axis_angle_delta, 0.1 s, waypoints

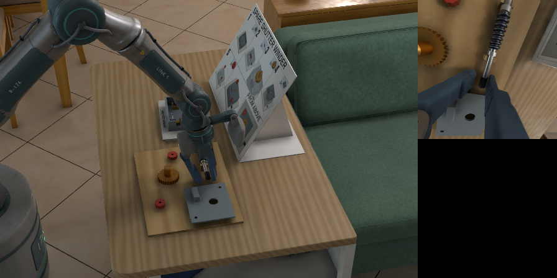R 615 123 30, 17 0 -99, 98 6 17, 25. Base. Camera 442 -1268 1239, 10 78 -61, 99 -13 -2

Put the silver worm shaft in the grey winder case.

position: 0.0 0.0 -0.2; rotation: 0.63 -0.74 -0.22 0.6
base: 0.0 0.1 0.0
